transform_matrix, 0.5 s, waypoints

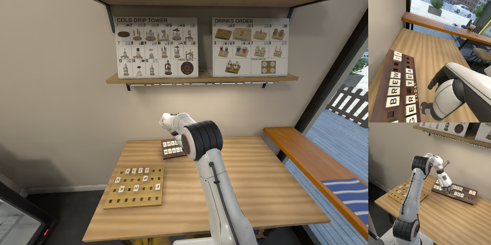R 692 86 124, 29 4 -96, -42 -89 -17, 27, tips 21 33 177, 21 101 178, 9 61 105, -14 57 93, -30 56 85. Base. Camera 30 151 805, 82 -6 -57, -7 -100 0
matrix: 0.859 -0.425 0.287 0.692 -0.454 -0.890 0.043 0.086 0.237 -0.167 -0.957 0.124; gripper: 0.027; thumb: 0.021 0.033 0.177; index: 0.021 0.101 0.178; middle: 0.009 0.061 0.105; ring: -0.014 0.057 0.093; little: -0.030 0.056 0.085
base: 0.000 0.000 0.000

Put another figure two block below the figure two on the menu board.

matrix: 0.912 0.372 0.171 0.647 0.374 -0.927 0.019 0.207 0.166 0.047 -0.985 0.124; gripper: 0.026; index: 0.021 0.100 0.178; middle: 0.009 0.062 0.105; ring: -0.014 0.057 0.094; little: -0.030 0.056 0.084
